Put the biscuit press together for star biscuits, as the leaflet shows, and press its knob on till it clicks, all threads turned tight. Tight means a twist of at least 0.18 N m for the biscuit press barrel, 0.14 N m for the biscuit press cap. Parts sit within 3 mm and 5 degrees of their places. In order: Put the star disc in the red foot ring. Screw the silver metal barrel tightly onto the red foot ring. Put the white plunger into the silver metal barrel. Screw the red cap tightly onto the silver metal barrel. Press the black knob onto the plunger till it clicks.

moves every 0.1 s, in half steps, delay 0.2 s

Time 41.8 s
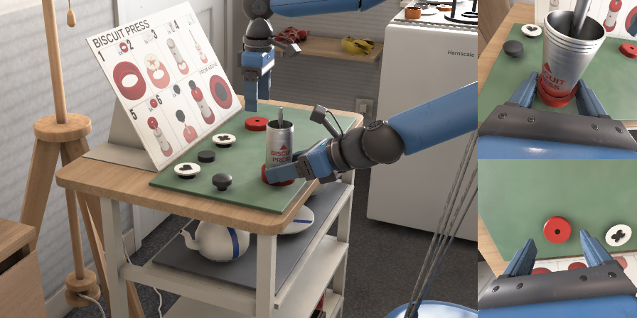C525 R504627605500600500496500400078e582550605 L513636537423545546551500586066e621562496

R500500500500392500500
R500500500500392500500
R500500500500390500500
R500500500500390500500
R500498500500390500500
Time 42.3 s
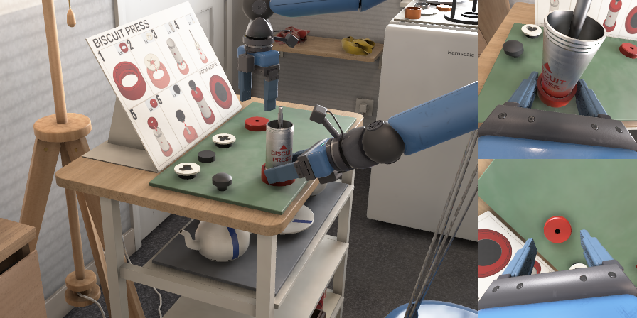C525 R504627605500600500578500438078e582550605 L513636537423545546551500586066e621562496

R500498500500390500500
R500500500500392500500
R500500500500392500500
R500500500500398500500
R500500500500436500500
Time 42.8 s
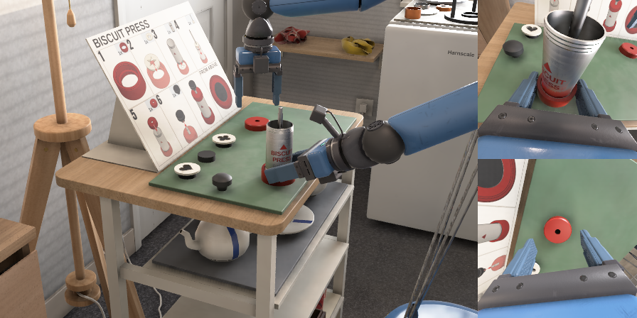C525 R504627605500600500593500537078e582550604 L513636537423545546551500586066e621562496

R502500500500478500500
hold
hold
R500520500
R500542500
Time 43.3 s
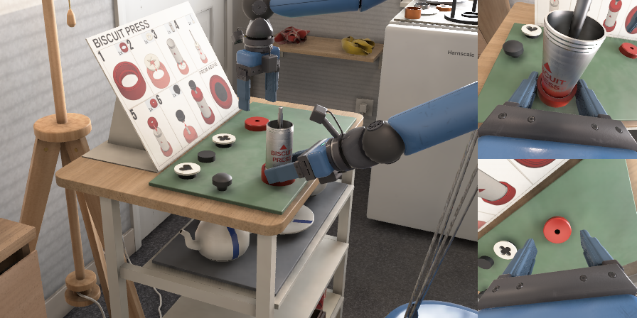C525 R504627605500600500572500570078e582550604 L513636537423545546551500586066e621562496

R500548500
R500542500
R500532500
R502522500500500502472
R500512500
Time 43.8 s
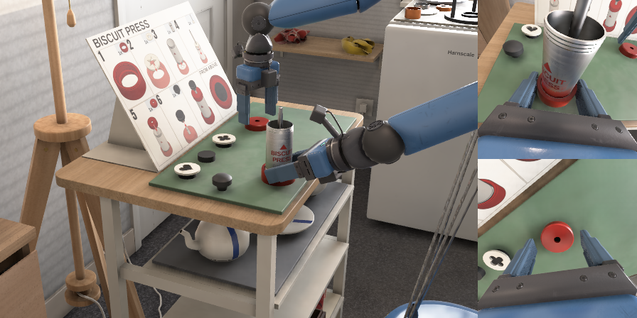C525 R504637605501600500572499569078e577546605 L513636537423545546551500586066e621562496

R500504500500500500500
R500500500
R500500500
hold
hold
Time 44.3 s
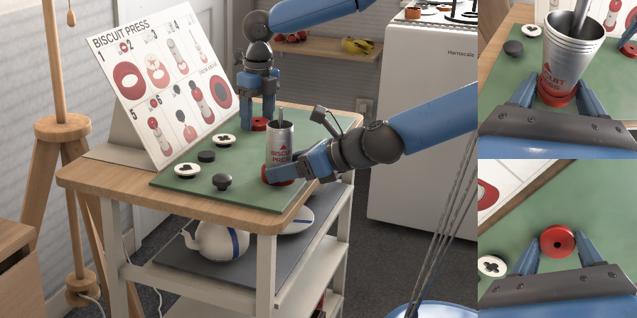C525 R504640605500600500572500569059e576546605 L513636537423545546551500586066e621562496

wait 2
R501474494500496500500
R501448486500490500500
R505436464500480500500
R510432443500470500500
R511436431500466498500
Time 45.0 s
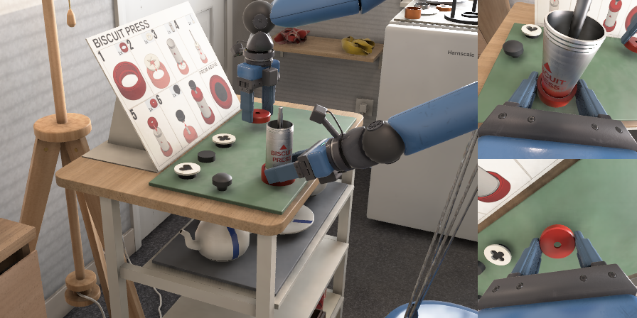C525 R505630601499600500566500575059e582550603 L513636537423545546551500586066e621562496

R510440424500464498500
R509444422498464500500
R510446422498466500500
R511448420500466498500
R511450418500464500500
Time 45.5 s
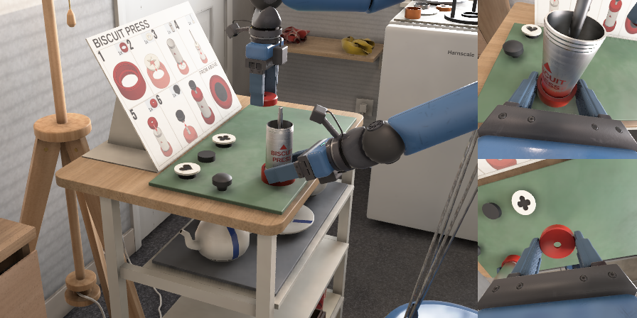C525 R508614581500600500538500593059e586552596 L513636537423545546551500586066e621562496

R509452418498466500500
R509456418498466500500
R508458416500466500500
R510464414500466500500
R509472412500466500500
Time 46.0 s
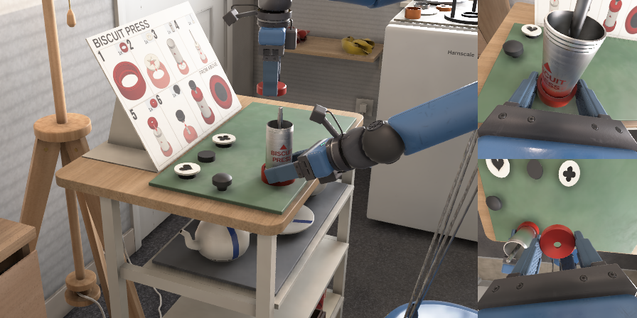C525 R511601558500600500505500600059e585550587 L513636537423545546551500586066e621562496

R510482414500468498500
R509496428498472500500
R506508448498480500500
R505508472500490500500
hold
